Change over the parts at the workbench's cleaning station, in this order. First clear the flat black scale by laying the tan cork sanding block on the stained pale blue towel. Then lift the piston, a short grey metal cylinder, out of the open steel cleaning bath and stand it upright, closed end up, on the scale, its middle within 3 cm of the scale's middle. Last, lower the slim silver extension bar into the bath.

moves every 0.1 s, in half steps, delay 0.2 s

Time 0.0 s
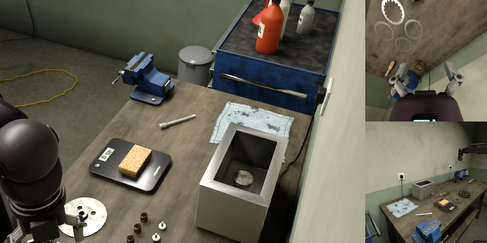C540 R461633334500600499592500538070e441585350

hold
R501500510500496500500
R504500524500488500500
R506500542500480500500
R507500559500472500500
R509500571502466499500
R508500575502464499500
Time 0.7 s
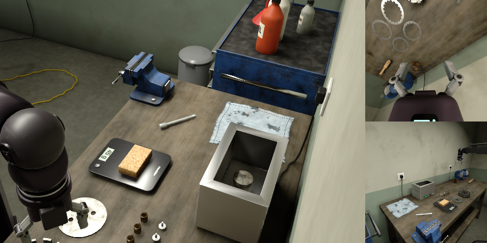C540 R462633343500600499586500551070e441585358

R509500577500464500500
R509500577500462500500
R511500577500462500500
R511500577500464500500
R511500577502464499500
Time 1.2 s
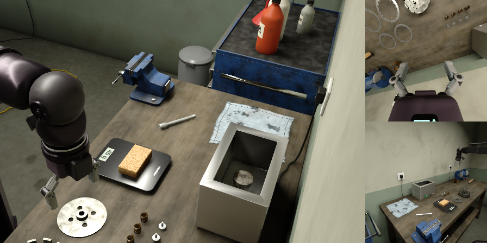C540 R465633364500600499563500578070e442585377

R509500577502462499500
R509500577500462500500
R509500577500464500500
R511500577502464499500
R511500577502464499500
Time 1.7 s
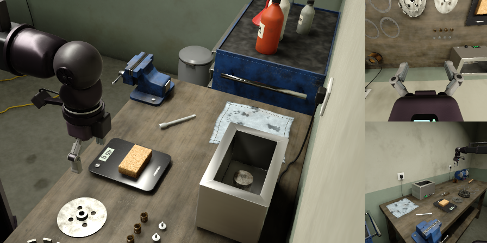C540 R468633386500600499531501595070e444585396

R509500577500462500500
R509500577500462500500
R511500577503464501500
R511500577503464501500
R511500577500464500500
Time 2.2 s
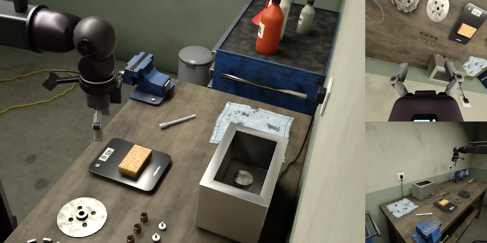C540 R471633408500600500496500600070e446585414

R509500577500462500500
R509500577502462499500
R511500577502464499500
R511500577502464499500
R511500577500464500500
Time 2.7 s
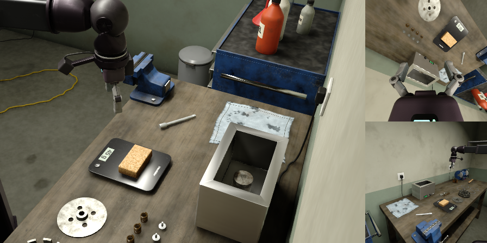C540 R474633429500600500461500592070e449585433

R508500575500464500500
R509500577502462499500
R511500577502462499500
R511500577500464500500
R511500577500464500500
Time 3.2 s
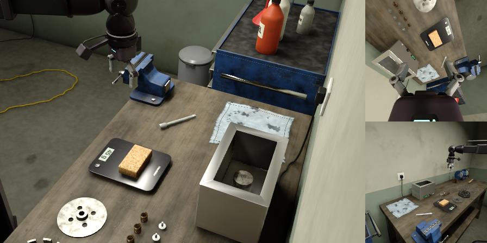C540 R477633451500600500431500572070e451585451

R509500577502462499500
R509500571502464499500
R508500563500470500500
R508500548500478500500
R504500532503484501500
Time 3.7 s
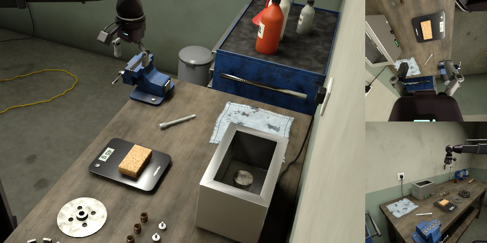C540 R479633471500600499411501545070e454585468

R501500516503490501500
hold
R500500500
hold
hold
R500502500
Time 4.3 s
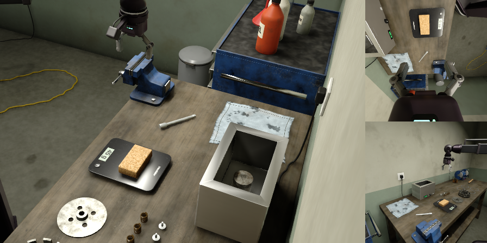C540 R480633476500600500407500538070e455585472

R500508500
R500514500e500516500
R501522497e500522500
R501530497e500530500
R500538500e498538501
R500544500e498542501
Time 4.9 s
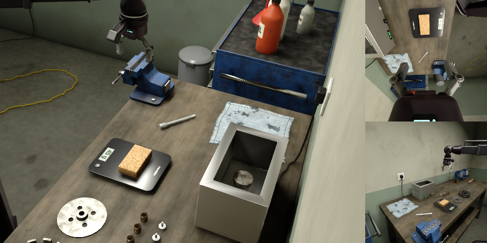C540 R480637476500600500408500538070e455589472

R500550500e498542501
R500556500e498544501
R500556500e498544501
R499556498e498542501
R499556498e498542501
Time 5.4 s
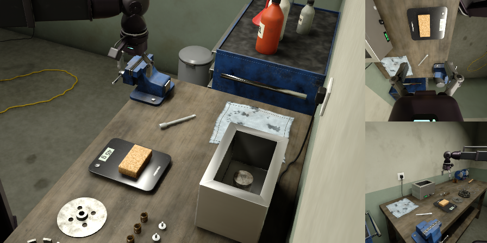C540 R480649476500600500408500538070e455602472

R500556500e498542501
R500554500e500542500
R500554500e500542500
R500554500e500544500
R500556500e500544500
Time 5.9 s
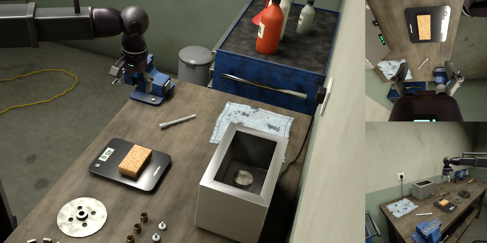C540 R480662476500600500408500538070e455614472

R500556500e500542500
R500556500e500544500
R499556498e500542500
R501556497e500542500
R502556499e500542500
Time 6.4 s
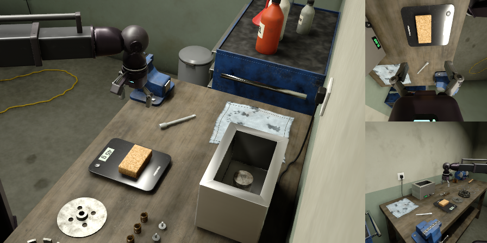C540 R480674476500600500408500538070e455627472

R500556500e498542501
R500556500e498542501
R500554500e498542501
R500556500e498542501
R500554500e498542501
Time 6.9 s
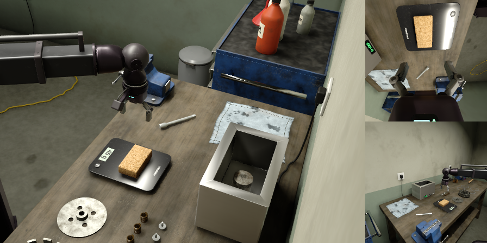C540 R480687476500600500408500538070e455639472

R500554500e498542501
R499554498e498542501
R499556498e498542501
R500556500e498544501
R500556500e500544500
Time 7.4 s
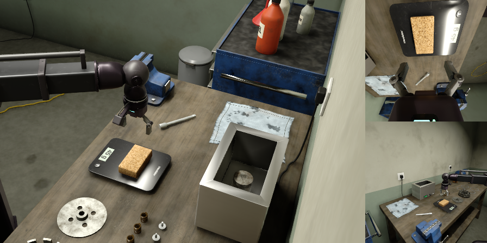C540 R480699476500600500408500538070e455652472

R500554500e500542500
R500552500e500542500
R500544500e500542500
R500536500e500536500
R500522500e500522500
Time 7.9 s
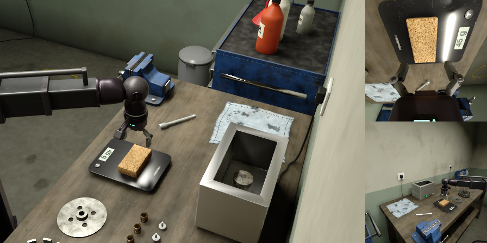C540 R480712476500600500408500538070e455664472

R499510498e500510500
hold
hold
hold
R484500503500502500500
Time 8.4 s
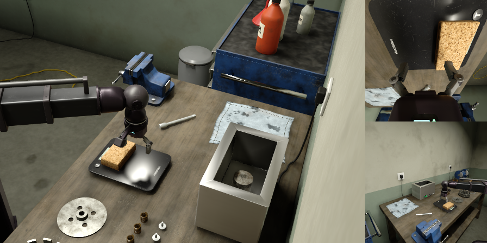C540 R480716476500600500408500538070e455667472

R466500507500504500500
R450500508500504500500
R444500508500504500500
R452500508500504500500
R468500506500504500500
R486500503
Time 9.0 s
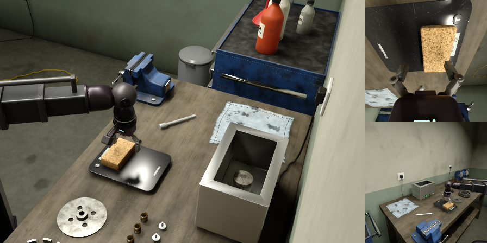C540 R469716478500600500409500541070e443667473

hold
hold
R500506500
R500518500e500518500
R500534500e500532500
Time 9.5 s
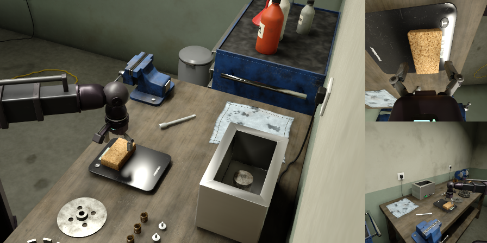C540 R466717479500600500409500542070e441668474

R500544500e500542500
R500542500e500542500
R500528500e500530500
R500512500
hold
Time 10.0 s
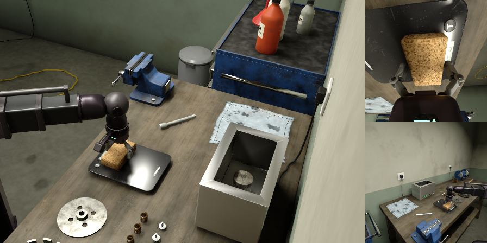C540 R466726479500600500409500542070e441678474

hold
R499498498500500500485
hold
hold
hold
hold
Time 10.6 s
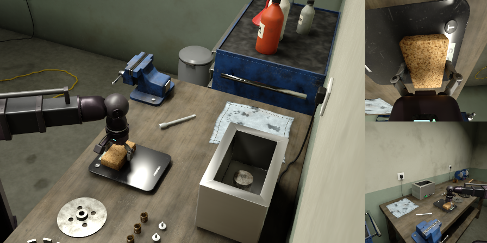C540 R466726479500600500409500542062e441678474

hold
hold
R502500499500500500490
hold
hold
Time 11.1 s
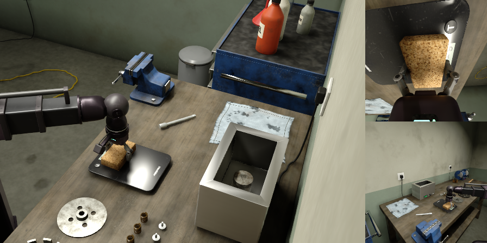C540 R466726479500600500409500542061e441678474

hold
hold
hold
R500490500e498488501
R500472500e498472501
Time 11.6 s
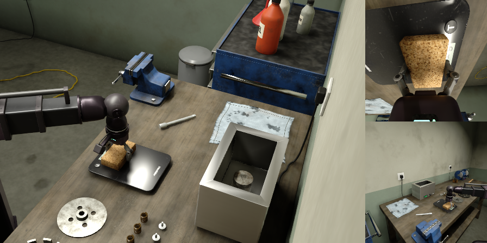C540 R466726479500600500409500542061e441678474

R500460500e500460500
R500458500e500460500
R502470499e500470500
hold
hold
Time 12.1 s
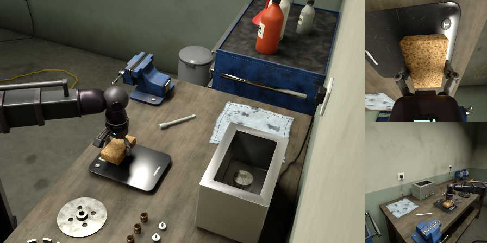C540 R466718479500600500409500542061e441669474

R503502501
R517500507
R537498515
R563500523
R580500530
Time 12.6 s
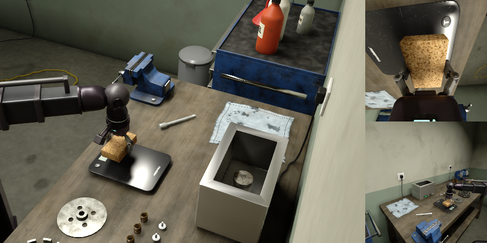C540 R469718480500600500409500542061e445669475

R589500533
R592498537
R594498536
R594500536
R594500536
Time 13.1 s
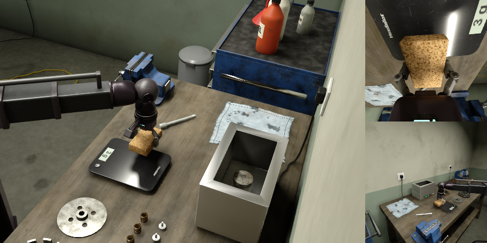C540 R492717489500600500409500542061e470669484

R594500536
R594500536
R594500536
R594500536
R595500538
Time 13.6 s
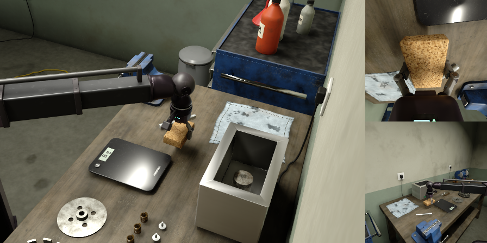C540 R518718498500600500409500542061e496669494

R595500538
R594500536
R594500536
R594500536
R594500536
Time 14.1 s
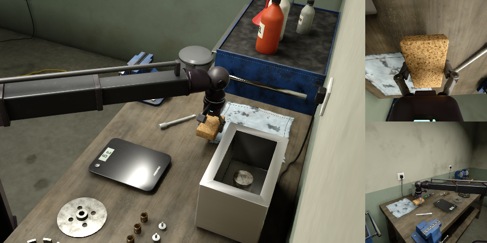C540 R545718509500600500409500542061e523669504

R592500535
R584500531
R572500526
R553500520
R534500512
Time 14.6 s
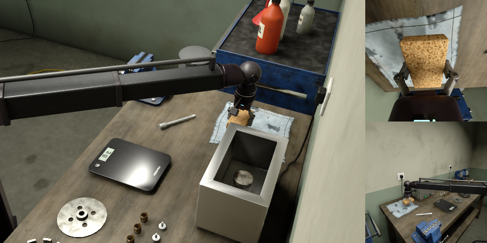C540 R570718518500600500409500542061e547669513

R515498506
R503498501500498500500
hold
R500500500
R500502500
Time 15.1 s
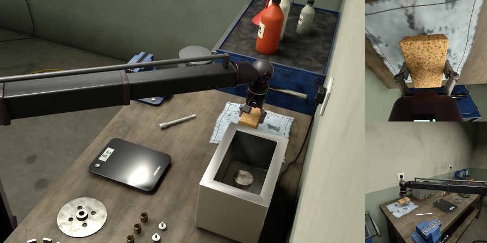C540 R576717520500600500409500542061e551669514

R500510500e500512500
R500526500e499526498
R500542500e499538498
R502548499e499544498
R499546498e499544498
